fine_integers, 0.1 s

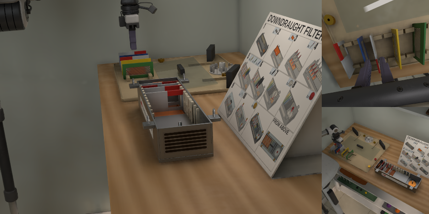R 633 277 900, 0 0 -100, 0 -100 0, 20. Base. Camera 483 -1541 1232, 12 94 -30, 99 -15 -6
63264,27710,89979,-31410,28,-48,2022,0,0,0

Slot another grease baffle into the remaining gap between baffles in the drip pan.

63341,27647,88479,-31409,25,-52,2022,-1,-2,0
